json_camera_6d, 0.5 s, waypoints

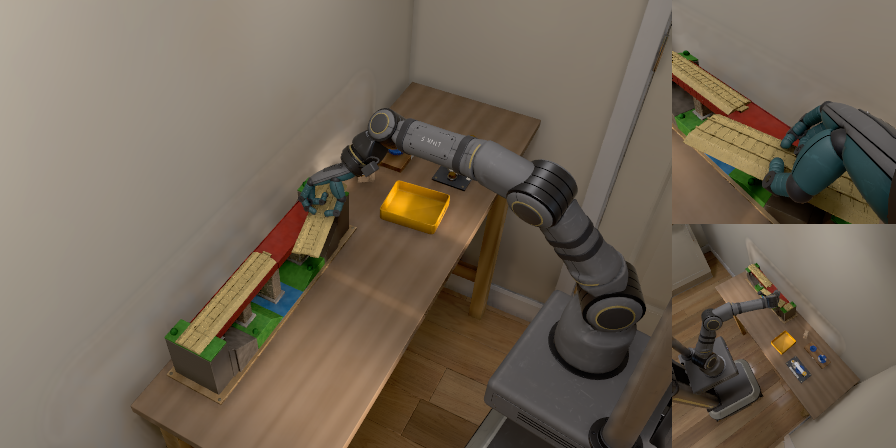R -32 -15 1339, -14 95 29, -96 -20 21, 7, tips 14 24 91, 15 52 92, 6 37 58. Base. Camera 1095, -2 -70 -71
{"arm": {"position": [-0.032, -0.015, 1.339], "rotation": [-0.260, 0.248, -0.933, -0.956, -0.203, 0.212], "gripper": 0.007, "thumb": [0.014, 0.024, 0.091], "index": [0.015, 0.052, 0.092], "middle": [0.006, 0.037, 0.058]}, "base": [0.000, 0.000, 0.000]}

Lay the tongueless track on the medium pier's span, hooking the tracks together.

{"arm": {"position": [-0.090, -0.016, 1.358], "rotation": [-0.442, 0.220, -0.870, -0.867, -0.355, 0.350], "gripper": 0.004, "thumb": [0.014, 0.026, 0.089], "index": [0.015, 0.049, 0.090], "middle": [0.006, 0.036, 0.058]}, "base": [0.000, 0.000, 0.000]}
